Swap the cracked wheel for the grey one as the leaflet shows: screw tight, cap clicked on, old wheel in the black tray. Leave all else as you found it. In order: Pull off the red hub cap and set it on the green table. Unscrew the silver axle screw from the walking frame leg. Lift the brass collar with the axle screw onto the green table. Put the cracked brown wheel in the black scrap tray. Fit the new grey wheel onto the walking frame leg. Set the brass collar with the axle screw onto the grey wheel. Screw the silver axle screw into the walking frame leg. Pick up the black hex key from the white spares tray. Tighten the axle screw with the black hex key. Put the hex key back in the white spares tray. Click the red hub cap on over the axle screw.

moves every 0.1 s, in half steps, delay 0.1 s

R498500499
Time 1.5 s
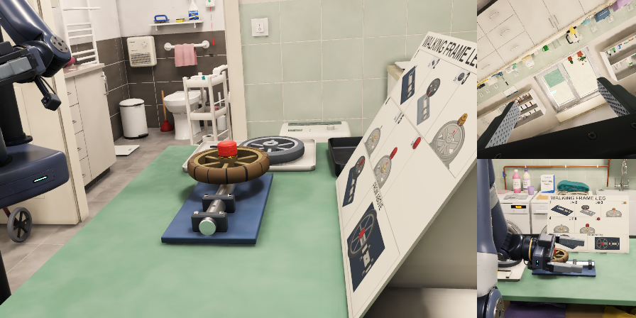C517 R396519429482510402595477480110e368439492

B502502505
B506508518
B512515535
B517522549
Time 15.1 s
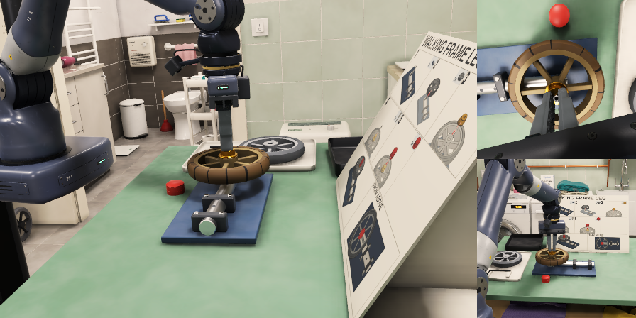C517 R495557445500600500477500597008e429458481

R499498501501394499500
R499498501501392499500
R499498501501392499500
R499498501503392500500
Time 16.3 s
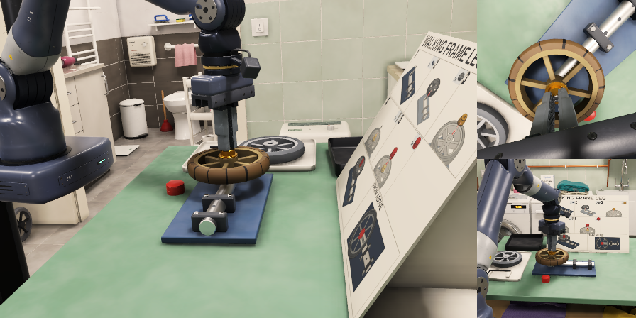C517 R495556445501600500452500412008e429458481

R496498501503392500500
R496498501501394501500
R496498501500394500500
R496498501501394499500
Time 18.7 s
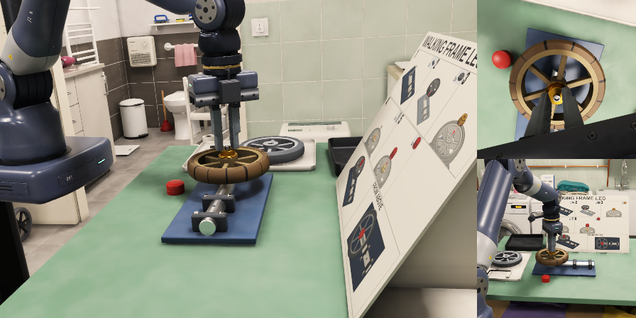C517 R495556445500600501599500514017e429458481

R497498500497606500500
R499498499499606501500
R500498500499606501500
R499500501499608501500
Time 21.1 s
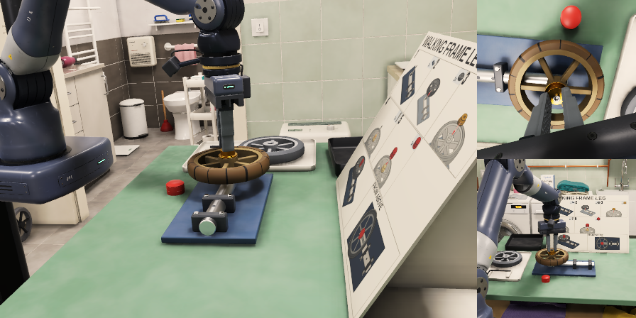C517 R495556445500600500498500600017e429458481

R497498500499546501500
R499498499500484500500
R499498501501434499500
R499498501501406499500
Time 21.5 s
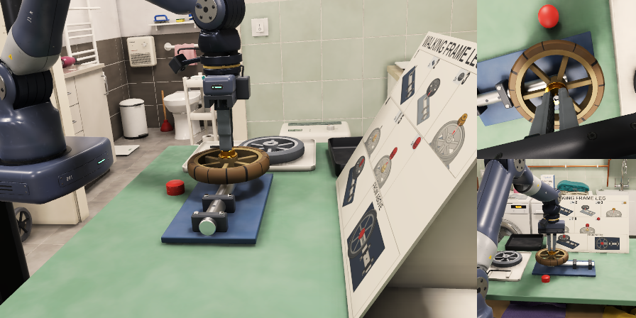C517 R495556445500600500497500600009e429458481

R499498501501394499500
R499498501501394499500
R499498501503394497500
R499498501504394499500
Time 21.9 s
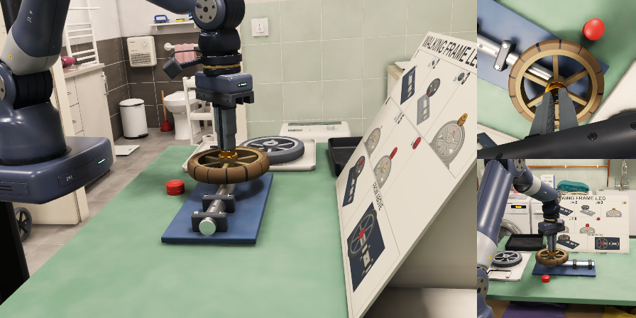C517 R495556445500600500427500568009e429458481

R499498501503392500500
R499498501501394499500
R497498503501394499500
R497498503503394500500
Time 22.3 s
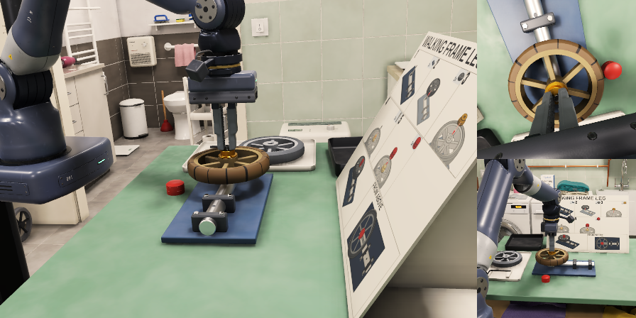C517 R495556445500600500400500494009e429458482

R497498503503392500500
R496498501503394500500
R496498501503394500500
R496498501503394500500
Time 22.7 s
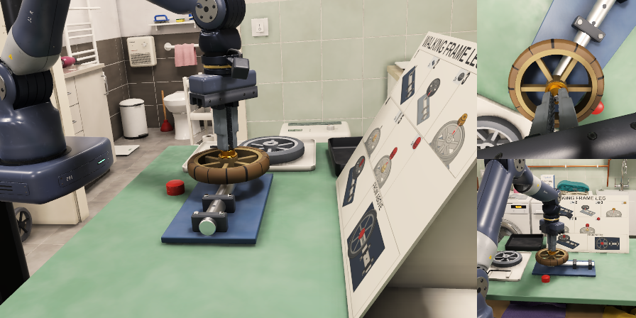C517 R495556445500600500436500424009e429458481

R496498501501394499500
R496498501501394499500
R496498501503394500500
R496498501503394500500
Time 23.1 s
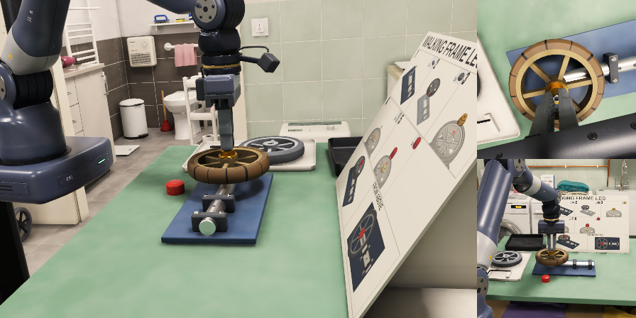C517 R495556445500600500510500400009e429458482

R496498501503392500500
R494498500503392500500
R496498498501392499500
R496498498501394499500
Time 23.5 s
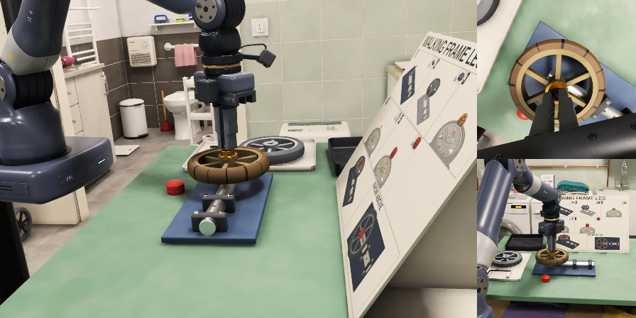C517 R495556446500600500579500439009e429458481

R496498498500396500500
R496498498500396500500
R496498498501394499500
R497498500501394499500
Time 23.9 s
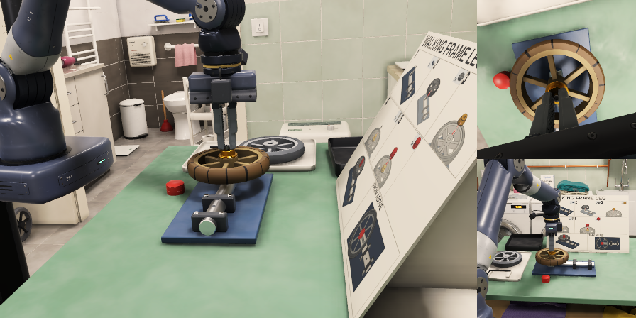C517 R495556446500600500599500514009e429458481

R497498500501394499500
R497498500501400499500
R497500500501438499500
hold
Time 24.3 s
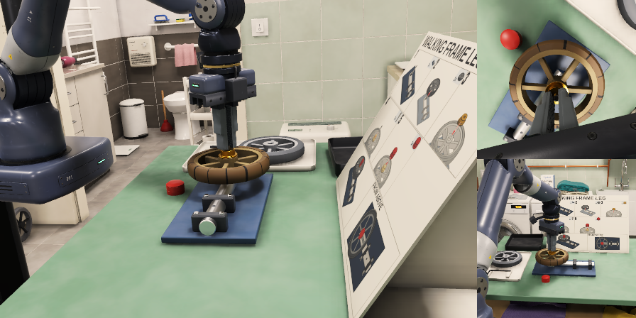C517 R495556445500600500569500572009e429458481

R499500499500496500500
hold
hold
R499500499500518500510
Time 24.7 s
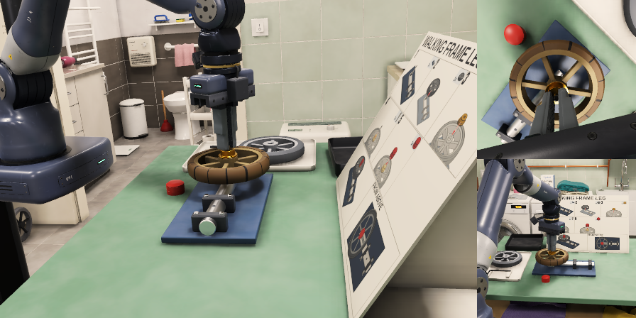C517 R495556445500600500568500574009e429458481

R499500499500540500508
R497498500499570501500
R499498501497594500500
R499498501497604500500
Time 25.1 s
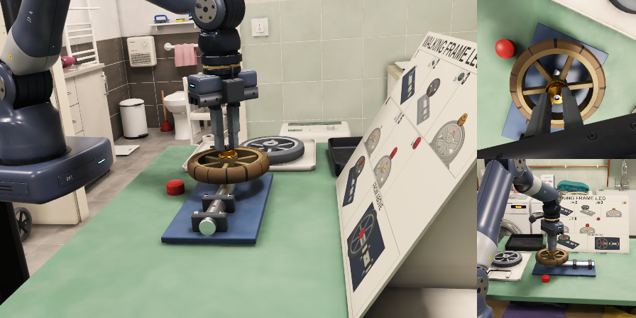C517 R495556445500600500595500532017e429458481

R497498500499604501500
R497498500499606501500
R499498501499606501500
R499498501499608501500
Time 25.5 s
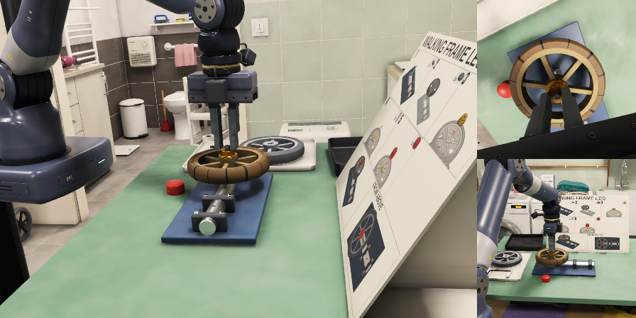C517 R495556445500600500589500455017e429458481

R500500500499608501500
R497500500499606501500
R497498500499606501500
R497498500499606501500
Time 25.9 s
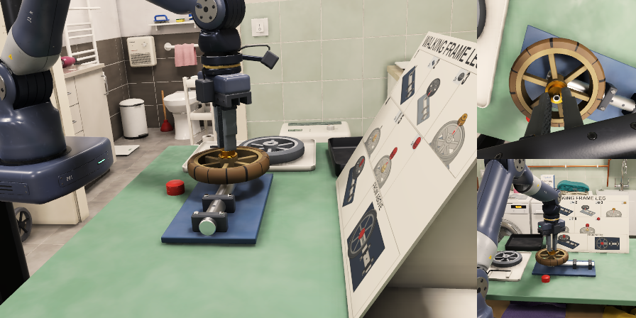C517 R495556445500600500529500404017e429458481

R499498501499606501500
R499498501497608500500
R499498499497606500500
R497500500499606501500
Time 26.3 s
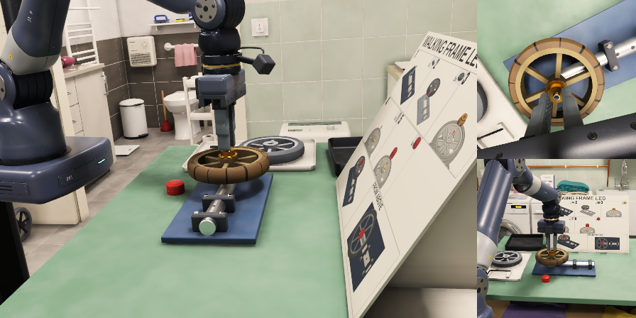C517 R495556445500600500451500413017e429458482

R497500500500606500500
R499498501499608501500
R499498501499608501500
R500500500497606500500
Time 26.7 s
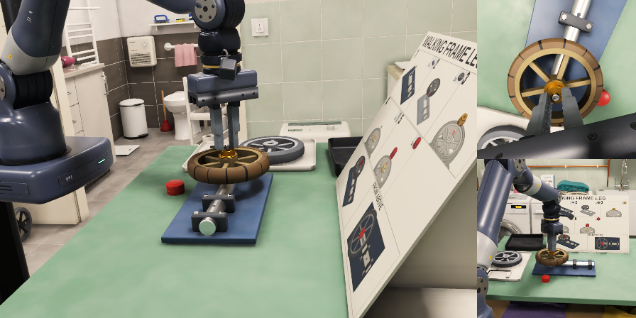C517 R495556446500600500403500475017e429458481

R499498499497606500500
R497498500499606501500
R497498500499606501500
R497500500499608501500
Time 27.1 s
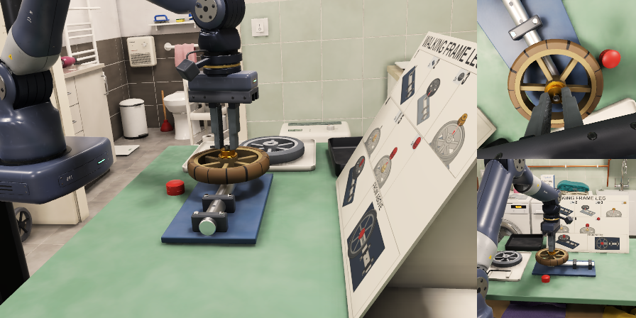C517 R495556445500600500415500552017e429458481

R499498501497608500500
R499498501497606500500
R499498501499606501500
R499500499499606501500
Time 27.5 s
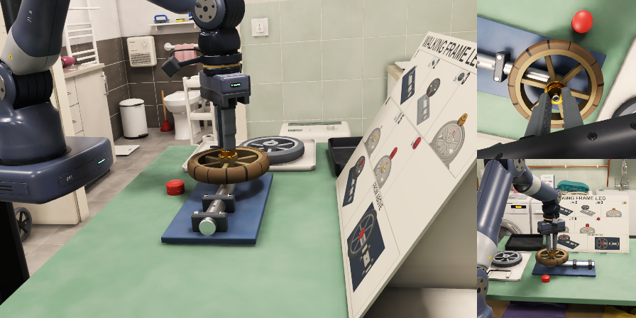C517 R495556445500600500478500598017e429458481

R499500499499598501483
R497498500499546499500
R499498501500484497500
R497498500501436499500
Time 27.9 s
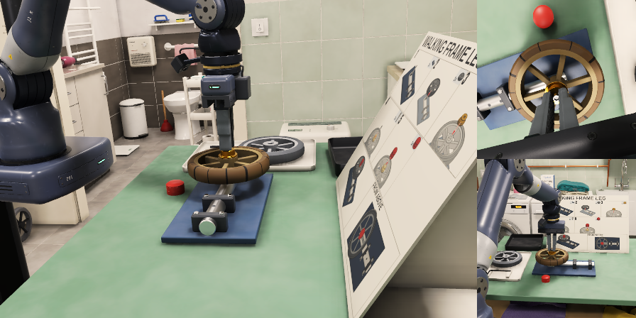C517 R495556445500600500513500599009e429458481

R497498500501406499500
R497498500501396499500
R497498500501392499500
R497498500501392499500
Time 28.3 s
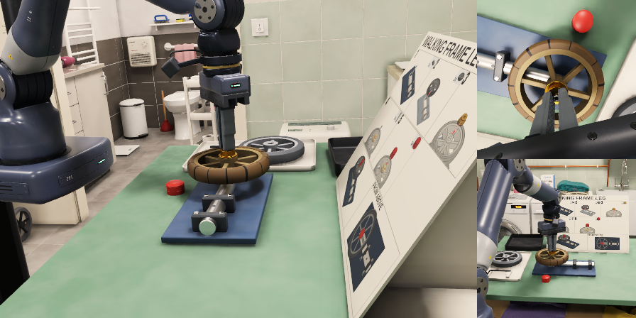C517 R495556445500600500442500581008e429458481

R497498500501394499500
R497498500501394499500
R497498500501394499500
R497498500501394499500
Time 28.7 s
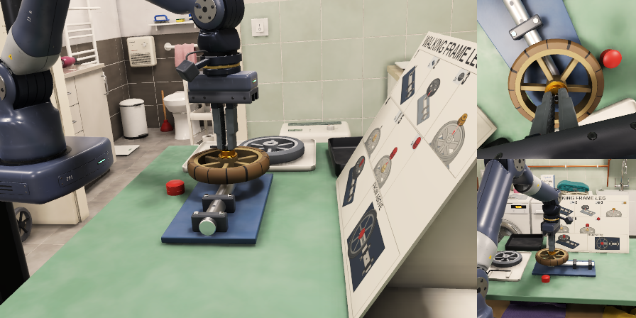C517 R495556445501600500401500515008e429458481

R497498500501392499500
R497498500500392500500
R496498501500394500500
R496498501503394500500
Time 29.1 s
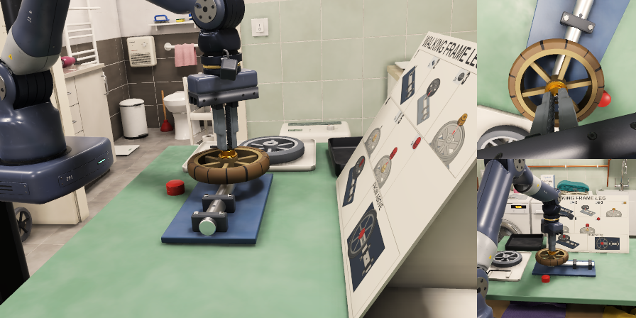C517 R495556445500600500421500439008e429458482

R496498501503394500500
R496498501501394499500
R496498501501392499500
R496498501503394500500
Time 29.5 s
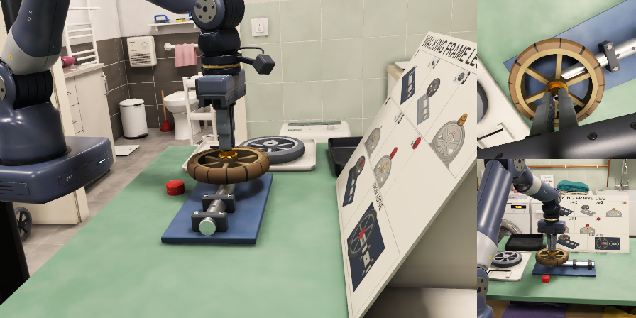C517 R495556445501600500490500401008e429458481

R497498500503394500500
R497498500501392499500
R497498500501392499500
R497498500501394499500
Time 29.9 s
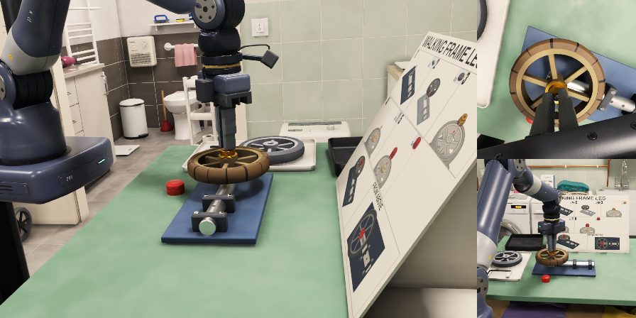C517 R495556445500600501565500424008e429458481

R497498500501394499500
R497498500501394499500
R497498500501392499500
R497498500501394499500
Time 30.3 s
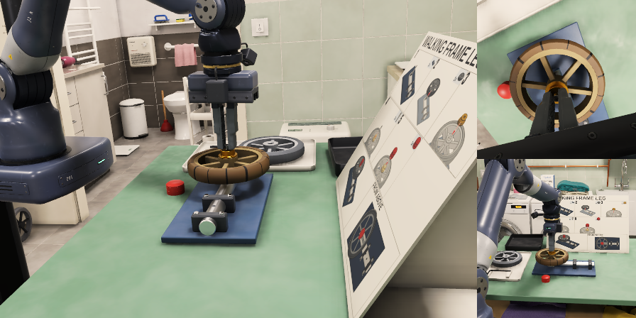C517 R495556445500600501600500494008e429458481

R497498500501394499500
R497498500501394499500
R497498500501400499500
R497498500501436499500
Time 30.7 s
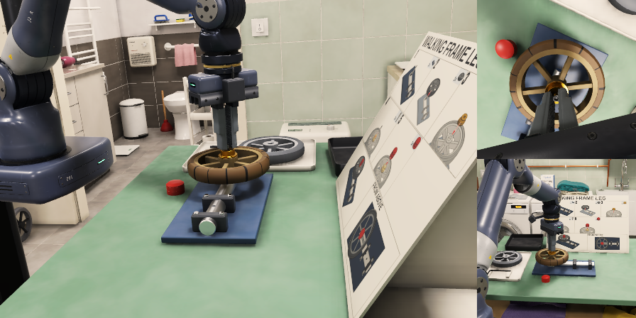C517 R495556445499600500575500566008e429458481

hold
hold
hold
R497498500499518499510
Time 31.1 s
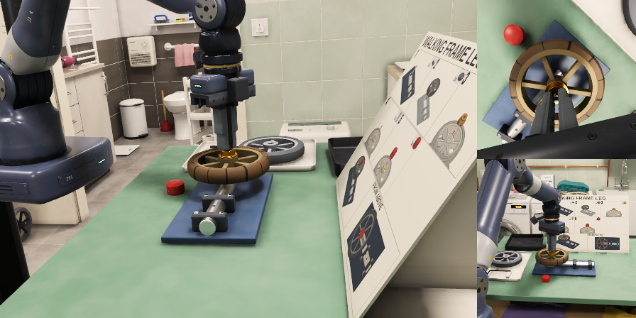C517 R495556445500600500569500573008e429458481

R497498500499538499508
R497498500500568500500
R500498500499594501500
R500498500499604501500
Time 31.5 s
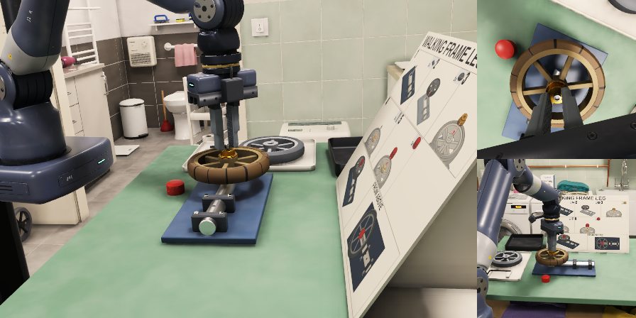C517 R495556445500600500595500533016e429458481

R499498501499606501500
R497500500499606501500
R497500500499606501500
R497498500499606501500
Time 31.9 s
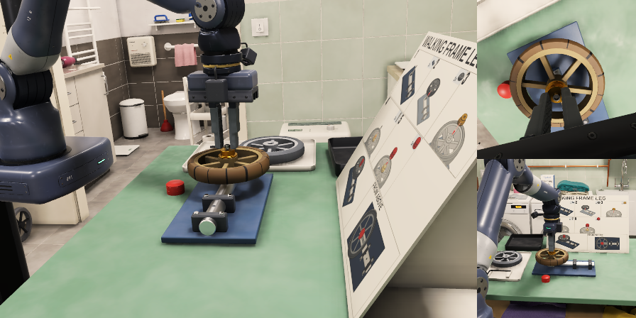C517 R495556445500600500589500455016e429458481

R499498501499608501500
R499498501499608501500
R497500500499606501500
R497498500499606501500
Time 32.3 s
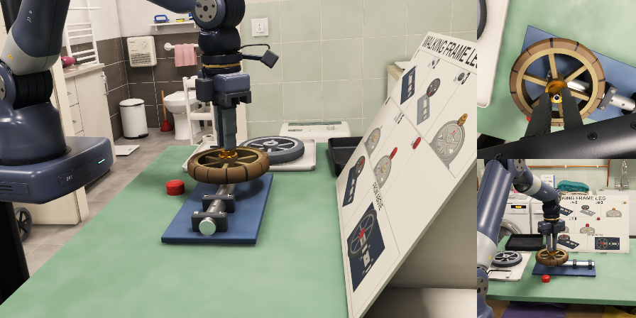C517 R495556445500600500529500404016e429458481

R497498500499608501500
R500498500497606500500
R500500500497606500500
R499500501499606501500
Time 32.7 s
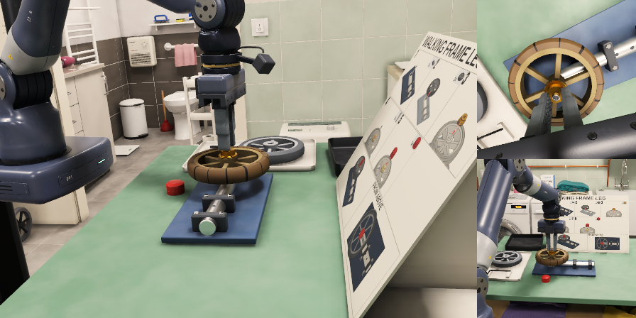C517 R495556445500600500452500412016e429458482

R497498500499608501500
R497498500499608501500
R497498500500606500500
R499498501497606500500
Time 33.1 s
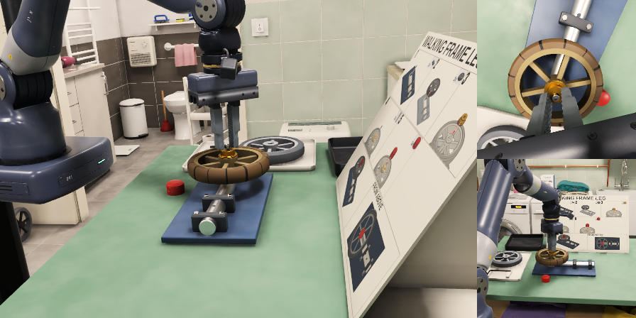C517 R495556445500600501403500475016e429458481

R499498501497606500500
R499500501499608501500
R499500499499606501500
R499498499499606501500
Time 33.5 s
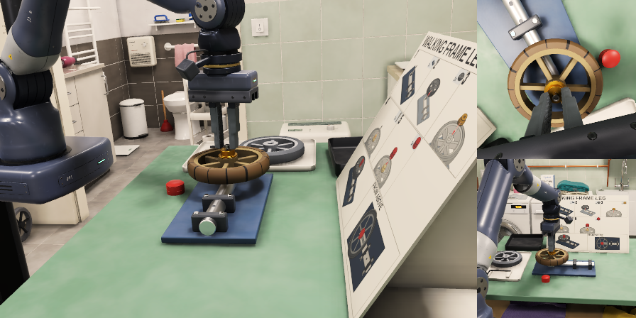C517 R495556445500600500415500552016e429458481

R497498500497606500500
R497498500497608500500
R499498501499606501500
R499498501499606501500
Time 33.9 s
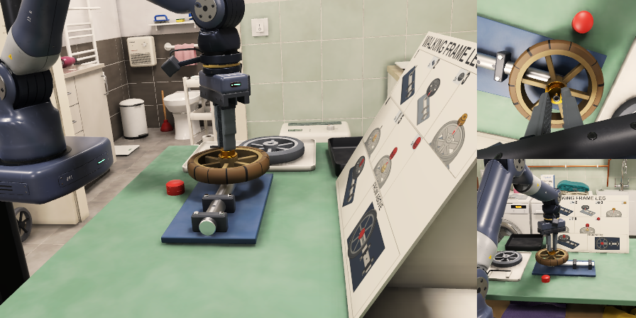C517 R495556445500600500478500598016e429458481

R499500501499596501483
R497498500499546499500
R497498500500484500500
R497498500501436499500
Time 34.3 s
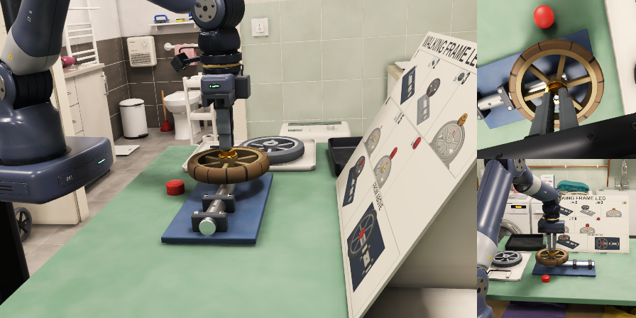C517 R495556445500600500512500599009e429458481

R497498500501406499500
R497498500501394499500
R497498500501394499500
R499498501501394499500
